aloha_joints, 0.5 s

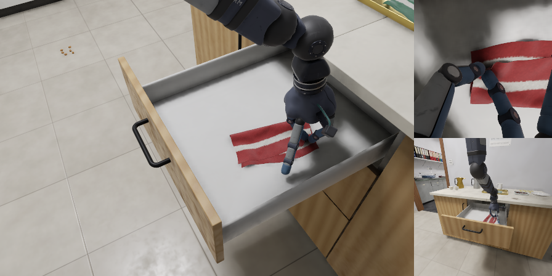R joints 16 1 61 5 -53 -138, 277 -100 646, 13 -9 -99, -45 88 -14, 0, tips 0 -7 147, 112 0 132, 0 8 147, -114 0 129. Torso joints 462. Base. Camera -106 -419 1204, 25 59 -77, 88 -46 -6
[0.283, 0.012, 1.063, 0.085, -0.920, -2.401, 0.00, 0.000, -0.007, 0.147, 0.112, 0.000, 0.132, 0.000, 0.008, 0.147, -0.114, 0.000, 0.129, 0.462, 0.000, 0.000, 0.000]

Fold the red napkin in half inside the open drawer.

[0.282, 0.012, 1.063, 0.082, -0.923, -2.397, 0.00, 0.000, 0.008, 0.141, 0.111, 0.000, 0.132, 0.000, -0.015, 0.139, -0.109, 0.000, 0.133, 0.462, 0.000, 0.000, 0.000]
